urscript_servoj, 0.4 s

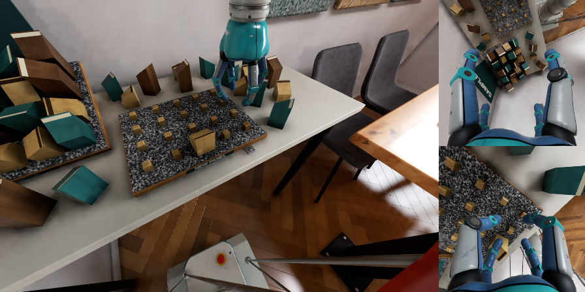R joints 66 50 -73 112 -104 83 76, 406 -185 111, 1 0 -100, -100 4 -1, 51, tips 0 -32 123, 33 0 123, 0 33 123, -33 0 123. L joints 123 49 -87 63 -59 108 -110, 493 193 515, 0 0 -100, -89 -45 0, 126, tips 0 73 123, 73 0 123, 0 -73 123, -73 0 123. Torso joints 494. Base. Head -23 50. Camera 148 -30 283, 59 -25 -77, -39 -92 0
servoj([1.1554, 0.8813, -1.2727, 1.9466, -1.8122, 1.4541, 1.3345]) # right
rq_move(151) # right
set_thumb([0.000, -0.032, 0.123]) # right
set_index([0.033, 0.000, 0.123]) # right
set_middle([0.000, 0.033, 0.123]) # right
set_ring([-0.033, 0.000, 0.123]) # right
servoj([2.1381, 0.8469, -1.5148, 1.1035, -1.0213, 1.8854, -1.9194]) # left
rq_move(0) # left
set_thumb([0.000, 0.073, 0.123]) # left
set_index([0.073, 0.000, 0.123]) # left
set_middle([0.000, -0.073, 0.123]) # left
set_ring([-0.073, 0.000, 0.123]) # left
set_torso([0.494])
set_base([0.000, 0.000, 0.0000])
set_head([-0.3974, 0.8713])

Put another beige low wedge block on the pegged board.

servoj([1.0947, 1.1239, -1.2414, 1.7985, -1.7183, 1.3613, 1.1255]) # right
rq_move(150) # right
set_thumb([0.000, -0.033, 0.123]) # right
set_middle([0.000, 0.033, 0.124]) # right
servoj([2.1372, 0.8479, -1.5150, 1.1048, -1.0220, 1.8846, -1.9195]) # left
set_head([-0.3955, 0.8699])
